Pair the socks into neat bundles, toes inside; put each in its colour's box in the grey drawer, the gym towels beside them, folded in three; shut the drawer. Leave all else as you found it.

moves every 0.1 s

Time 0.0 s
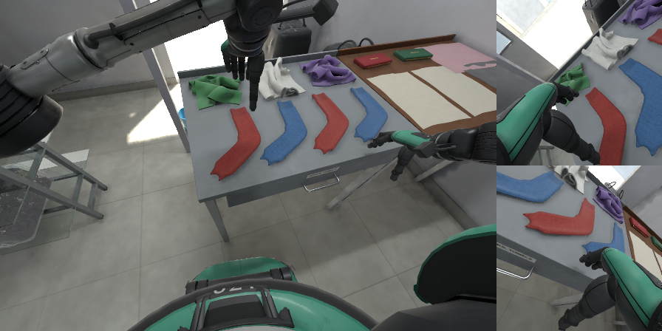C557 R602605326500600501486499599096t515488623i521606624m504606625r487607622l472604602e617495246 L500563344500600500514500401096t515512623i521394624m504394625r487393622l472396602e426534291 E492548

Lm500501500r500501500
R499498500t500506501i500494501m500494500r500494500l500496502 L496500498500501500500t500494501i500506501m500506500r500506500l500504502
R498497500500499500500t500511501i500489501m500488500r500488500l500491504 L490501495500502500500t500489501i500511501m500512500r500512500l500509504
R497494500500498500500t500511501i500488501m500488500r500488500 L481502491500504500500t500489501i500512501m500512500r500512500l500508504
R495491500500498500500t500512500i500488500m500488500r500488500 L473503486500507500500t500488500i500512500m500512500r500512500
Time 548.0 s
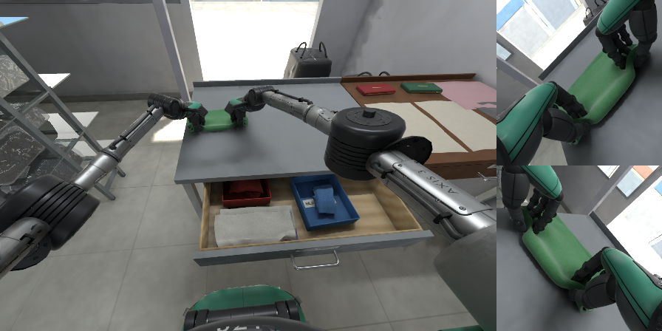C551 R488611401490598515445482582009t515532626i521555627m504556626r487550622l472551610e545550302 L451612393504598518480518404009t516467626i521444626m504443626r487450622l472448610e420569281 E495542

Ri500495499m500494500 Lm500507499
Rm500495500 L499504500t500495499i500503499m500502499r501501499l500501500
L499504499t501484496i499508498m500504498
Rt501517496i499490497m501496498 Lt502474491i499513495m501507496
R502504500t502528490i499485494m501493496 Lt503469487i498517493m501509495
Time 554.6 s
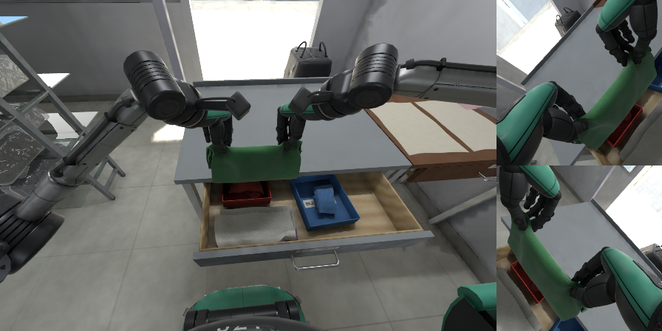C551 R523575330493600497453500588003t515535625i520553626m503553626r487548622l472549609e614523272 L485576326507600498470500405002t515463624i519445626m504446625r488452621l472451610e408571272 E495542

hold
R500502498 L500502498
R500505495500500499500 L501505495
R499509491 L502509491
R499512488 L502512489
R499516487 L502516488500501499500t503471487
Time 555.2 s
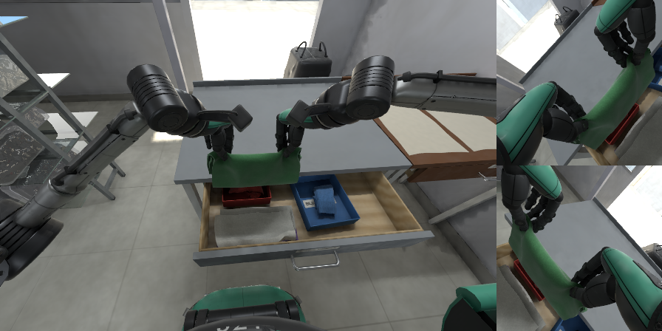C551 R523579327494600497453500588003t515535625i520553626m503553626r487548622l472549609e615524272 L486580323507600498470500404002t515463624i519446626m504446625r488452621l472451610e407573270 E495542

R500520488500501500500 L502520488
R500522490 L501523490
R500523492 L501524492r500501500
R501524495e500505501 L500524496
R501525497e499504503 L500524498e495504491
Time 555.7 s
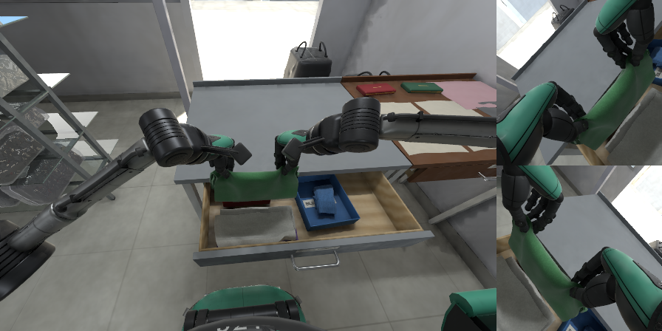C551 R523590322494600497454500589003t515535625i520553626m503553626r487548622l472549609e616528271 L486592318508600498469500405002t515463624i519445626m504446625r488453622l472451610e404577263 E495542

R500524499 L500524499
R500524498 L500525498
R501523494 L501523494499499500500
R501520490499500500500 L501521490498499500500
R501518486498500500500 L501518486498500500500
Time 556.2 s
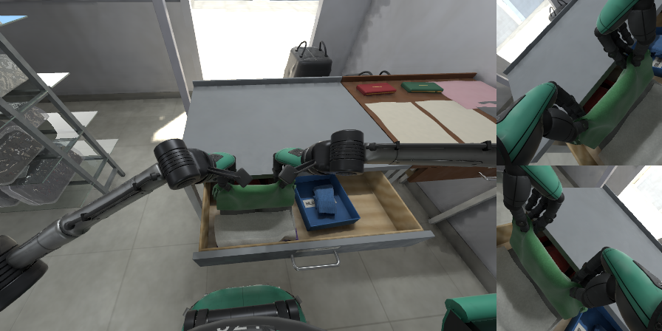C551 R523603320494600496454501589003t515535625i520553626m503553626r487548622l472549609e615532272 L487604316508600497470499405002t515463624i519445626m504446625r488453622l472451610e402580258 E495542

R502517483497500499500 L501517483497500500500
R502517482496500499500 L501517482496500500500
R502517483496500500500 L502517483496500499500
R502517483495500500500 L502517483495500499500
R502517482494500499500 L501517483495500500500
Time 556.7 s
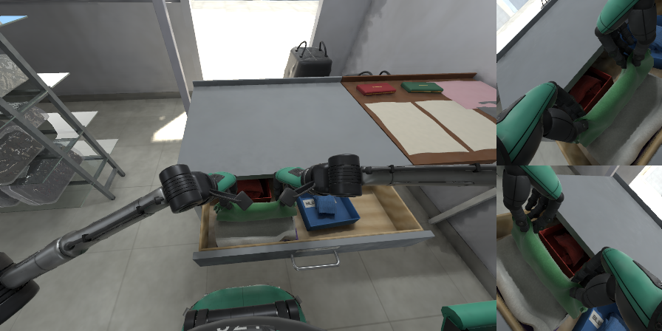C551 R524612311495599489454507588003t515535625i520553626m503552625r487548622l472549609e616535271 L488614306509599490470493405002t515463624i519446626m504446625r488453622l472451610e401583252 E495542

R501517483494500499500 L501518483494500500500
R501516484493500499500e498502503 L501517484492500499500
R501515486493500499500e499501503 L501515486492500499500
R501513488494500500500e498501503 L501513488494500500500
R501510491495500500500 L501510490496500500500
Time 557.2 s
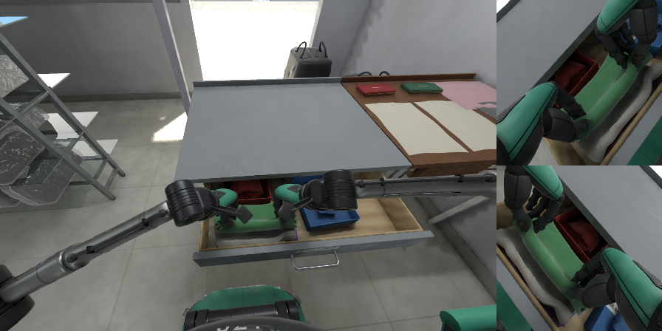C551 R525621302496597477454518587003t515535625i520552626m503552625r487548622l472549609e615537273 L488623298509597478470482406002t515463625i519446626m504446625r488453622l472451610e401585249 E495542

R501506494 L501506494497500500500
hold
R500500498499500500500 L500500499
hold
hold
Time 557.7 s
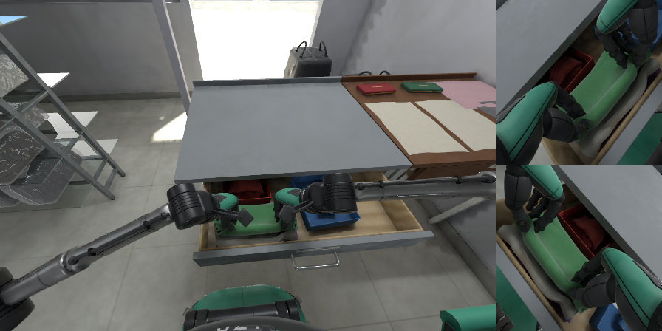C551 R525623300496597475454521586003t515535625i520552626m503552625r487548622l472549609e615537273 L488624296509596475470479407002t515463625i519446626m504446625r488453622l472451610e401585248 E495542

R500501500 L500501499
R500502498 L500502498499500500500
R501503496499500500500 L500503496
R501504495498500499500 L500504496499500500500
R501506495498500499500 L501506495498500499500
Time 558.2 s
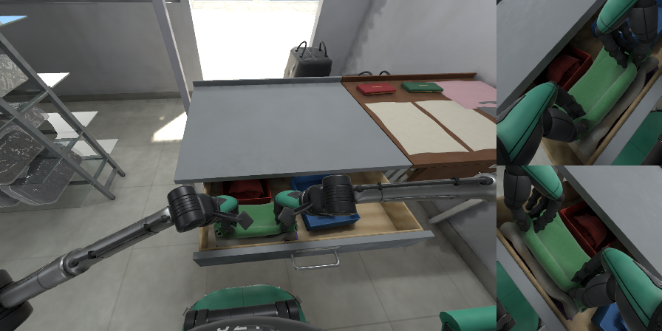C551 R525624299497596473454523586003t515535625i520552626m503552625r487548622l472549609e615538273 L488626295510596474470478407002t515463625i519446626m504446625r488453622l472451610e401586247 E495542

R500507495498500500500 L501507495
R500507495498500500500 L500508495498500500500
R500507495498500500500 L500508495497500500500
R500507496498500500500 L500507495497500500500
R501506497498500500500 L501505497498500500500
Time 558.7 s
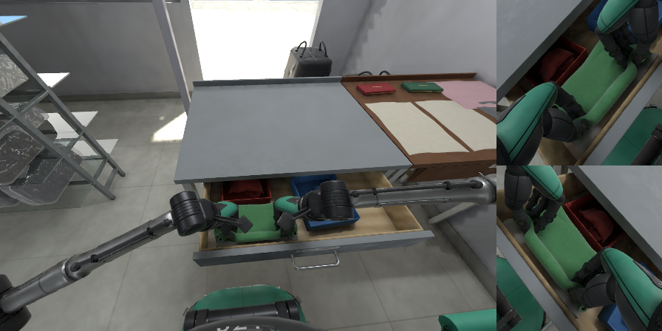C551 R525628296497595469454526585003t515535625i520552626m503552625r487547622l472549609e614539274 L489630292510595470470474408002t515463625i519446626m504446625r488453622l472451610e401586245 E495542

R501504498498500500500 L501504498
R500503499 L500503498499500500500
hold
R500500499
hold
L500500500
hold
Rt504532486i499481492 Lt503471487
R500499500t503524490i500488495m502497497r500504500l499505500 L500499499t502480491i501510496m500503498r499495501l499495500
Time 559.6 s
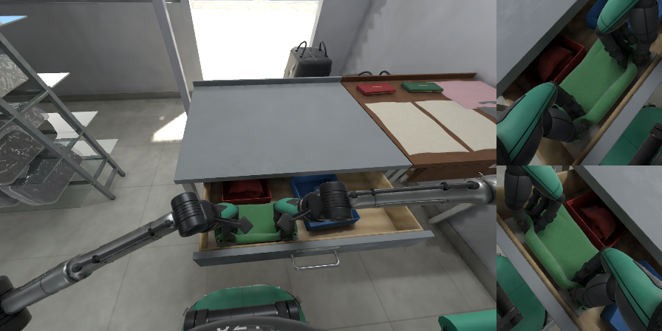C551 R525629296497595468454527585003t515534625i520552626m503552625r487547622l472549609e614540274 L489631292510595469470473408002t515463625i519446626m504446625r488453622l472451610e401587245 E495542

R500498499t501507496i501503499m501507499r500512501l499512501 L500498499t500496497i502497499m500494500r499486501l499489500
R500497499t500494499i500514501m501513500r500514500l500517500 L500497499t500508500i502489500m500488501r500483500l499483501
R500496499t499492499i499514499m500512500r500516500 L500496499t499510500i501488500m500488501r501488500l500486500
R500496499t499491500i499512498m500510500r500509499l501506499 L500497498t499511501i500490500m500491501r501492499l501492499
R500497499t500495500i500504498m500503500r500506500l500505499 L500497498t499506500i500496500m500497500r500496500l501496499
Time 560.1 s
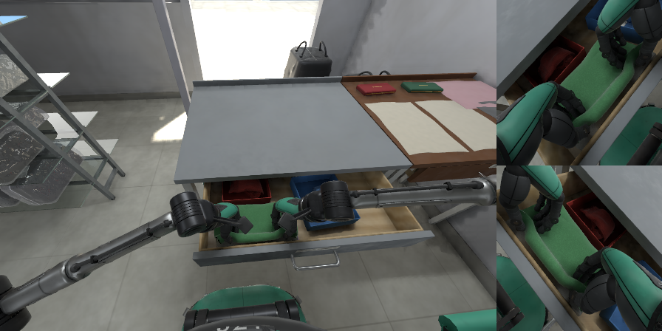C551 R525628295497595468454527585023t515528624i521566625m504566625r487565622l472566609e614539273 L489629291510595469470473408023t515472624i521434625m504433626r488436622l472433610e401587245 E495542

R500497499t500499500i500501500l500503500 L500496499t500501500
R500495498i500498501 L500495499i500501500m500501500e498496504
R500492498499500500500 L501493499499501500500e498496504
R500490498i500499500 L501490498m500501500
R500488499 L500487499499500500500
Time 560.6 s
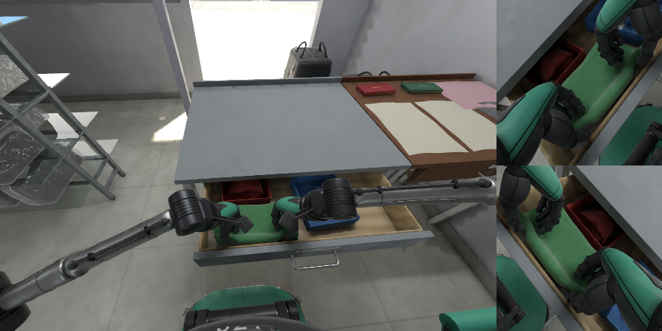C551 R525625294496594467454527584025t515527624i521566625m504567625r487567622l472569609e615538272 L489626290510594468469472409025t515473624i521433625m504433626r488434622l472431609e400586247 E495542

R500486500499500499500 L500486499
R500485501 L500485501
R500485502500500500500 L500485502
R499486504 L500485503
R499487504 L500486505501500500500
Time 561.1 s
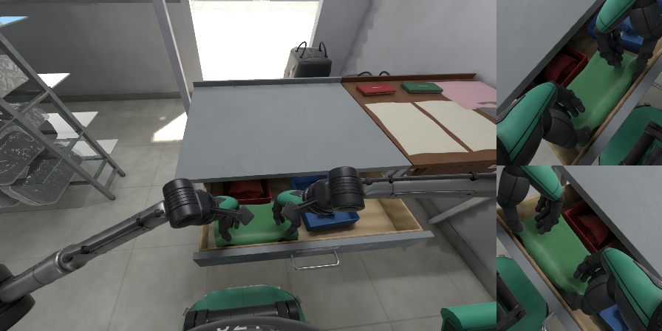C551 R525617295497594467454528584025t515527624i521566625m504567625r487567622l472569609e616536271 L489619291510594468470472409025t515473624i521433625m504434626r488434622l472431609e401585249 E495542

R500488505501500500500 L499488505
R500490505 L499491505
R500493503 L499493504
R499495503 L500495503
hold
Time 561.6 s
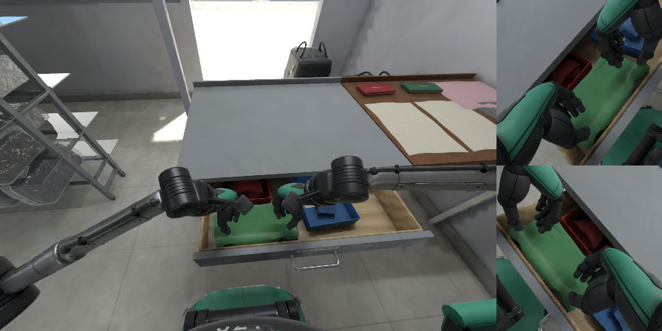C551 R525613297497595468454527585025t515527624i521566625m504567625r487567622l472569609e617534270 L489614293510594468470473409025t515473624i521433625m504434626r488434622l472431609e401584252 E495542

hold
hold
B496500500
B485500500
L500499498501500500500 B470500500
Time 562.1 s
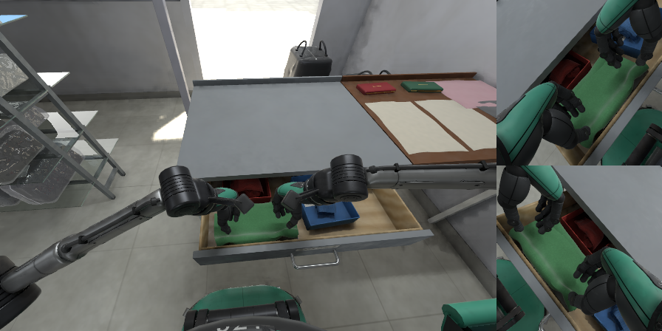C551 R525613297497594467454528584025t515527624i521566625m504567625r487567622l472569609e617534269 L489614293510594468470472409025t515473624i521433625m504434626r488434622l472431609e401584250 E495542

B456500500
B447500501
B444500501
B448500500
B456500500
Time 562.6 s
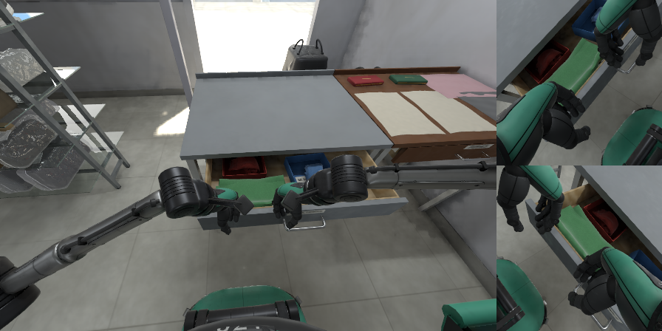C551 R525613298497595468454527585025t515527624i521566625m504567625r487567622l472569609e617534271 L489614294510595469470474408025t515473624i521433625m504434626r488434622l472431609e401584253 E495542

B469500500
B484500500
R500501503
hold
hold
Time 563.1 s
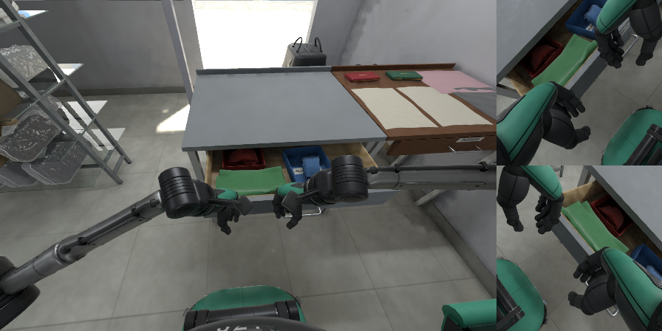C551 R525613297497595468454527585025t515527624i521566625m504567625r487567622l472569609e617534270 L489614293510594469470473409025t515473624i521433625m504434626r488434622l472431609e401584251 E495542

L500499499
hold
hold
hold
L500501500502500500500
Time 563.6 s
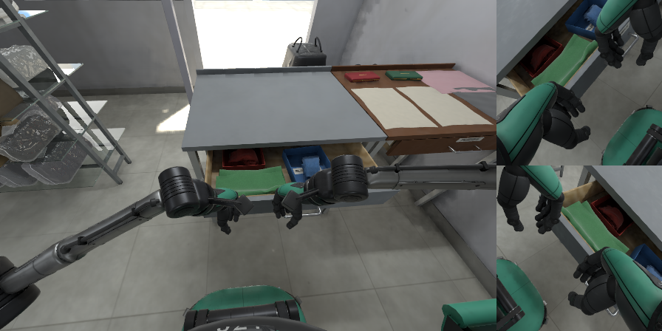C551 R525613298497595468454527585025t515527624i521566625m504567625r487567622l472569609e617534270 L489614293510595469470473409025t515473624i521433625m504434626r488434622l472431609e401584252 E495542

L499502499505499501500
L498503498508498502500
L498504499510498503500
L498507500512498503500
L498509499514497503500
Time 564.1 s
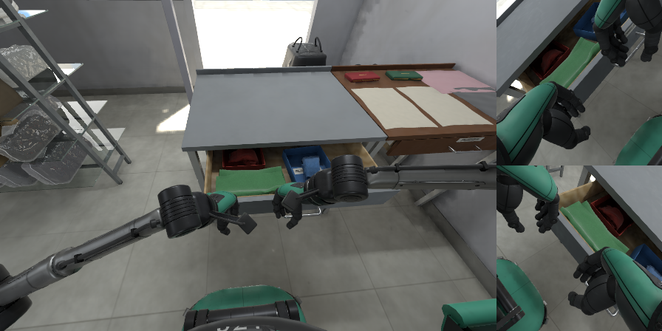C551 R525613298497595468454527585025t515527624i521566625m504567625r487567622l472569609e617534270 L488616294507598484473487405025t515473624i521433625m504434626r488434622l472431609e400584248 E495542

L496509499514497503500
L496509499515497503500
L496510499515497503500
L496511499515497501500
L495511500515496499500
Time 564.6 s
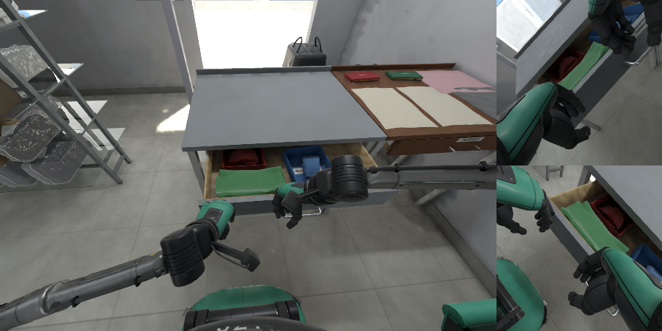C551 R525613298497595468454527585025t515527624i521566625m504567625r487567622l472569609e617534270 L485622295503599511478512403025t515473624i521433625m504434626r488434622l472431609e397586240 E495542

L494512501515496498500
L493513502515497498500
L493514502514497498500
L493514502514496497500e496499487
L493514503515496497500
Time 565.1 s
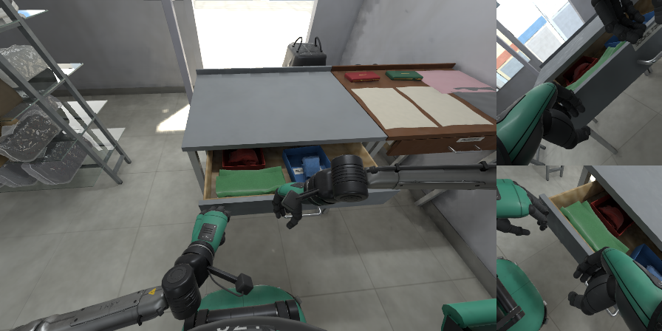C551 R525613298497595468454527585025t515527624i521566625m504567625r487567622l472569609e617534270 L482628296505593537486538409025t515473624i521433625m504434626r488434622l472431609e394586231 E495542

L494515504515497498500
L495515505515498498500
L496514506514499498500
L497512507511499498500
L498508507508500499500
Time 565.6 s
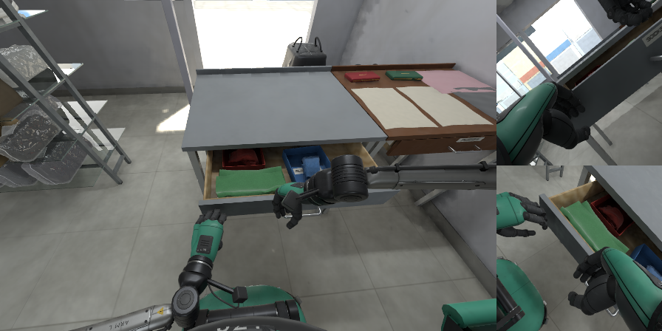C551 R525613298497595468454527585025t515527624i521566625m504567625r487567622l472569609e617534270 L480635300507580560491560421025t515473624i521433625m504434626r488434622l472431609e396588227 E495542

L499506505506500499500
hold
hold
hold
L499500501
L499501502501500500500
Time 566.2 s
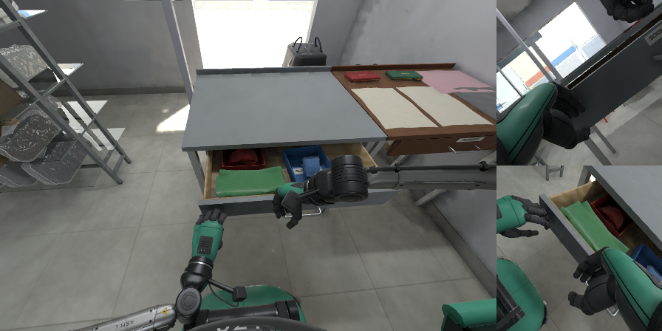C551 R525613298497595468454527585025t515527624i521566625m504567625r487567622l472569609e617534270 L479637302508577564491564424025t515473624i521433625m504434626r488434622l472431609e397588227 E495542

L499501503502500500500
L500501503503500500500
L500501504503500500500
L500502504503500500500
L500502504504500500500
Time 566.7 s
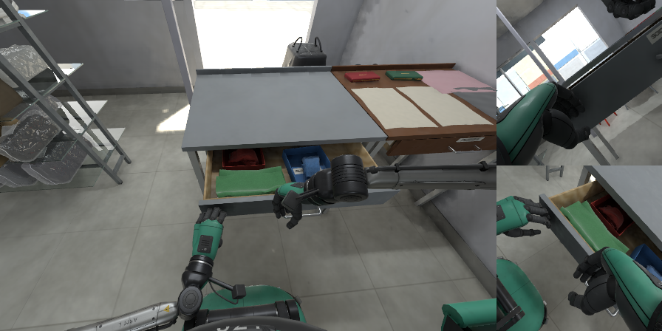C551 R525613298497595468454527585025t515527624i521566625m504567625r487567622l472569609e617534270 L479638304508573567491568427025t515473624i521433625m504434626r488434622l472431609e398589227 E495542

L500502503503500499500
L499501502502500499500
L499501502
L500500502
L500500502
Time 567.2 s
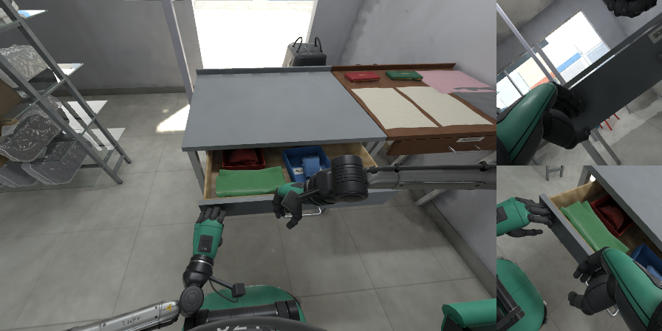C551 R525613298497595468454527585025t515527624i521566625m504567625r487567622l472569609e617534270 L479638305509571570492570429024t515473624i521433625m504435625r488434622l472431609e398590228 E495542

L500500504
L499500507m500498500
L499500511
L499500514m500496501r500499500
L498500515500500500500r500498500
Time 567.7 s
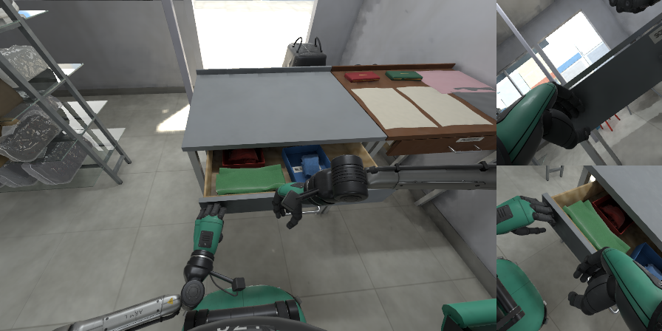C551 R525613298497595468454527585025t515527624i521566625m504567625r487567622l472569609e617534270 L479638309508571570492571430023t515473624i521433625m504437624r488434622l472431609e399590229 E495542

L498500517m500495501e501499510
L498500519m499494502
L498500521
L498500522m499494502r500498500
L497499523m500494502
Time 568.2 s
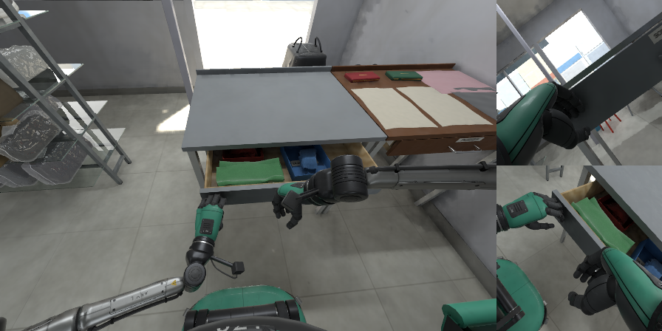C551 R525613298497595468454527585025t515527624i521566625m504567625r487567622l472569609e617534270 L478639317508571570492571430024t515473624i521433625m504435625r488433621l472431609e400590234 E495542

L497499524m500493502
L497499525
L498499526r499498501
L498499526
L498499526m499493501r499499501e504499515
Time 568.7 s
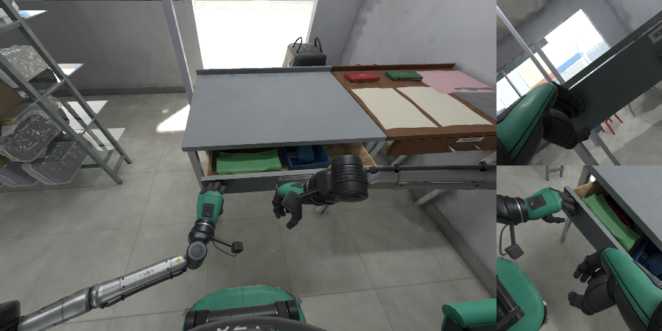C551 R525613298497595468454527585025t515527624i521566625m504567625r487567622l472569609e617534270 L477639329508571570492571430024t515473624i521433625m504435625r487432622l472431609e403591239 E495542

L497499526
L497499526
L497499526m500493502
L497499525r500500499
L497498524
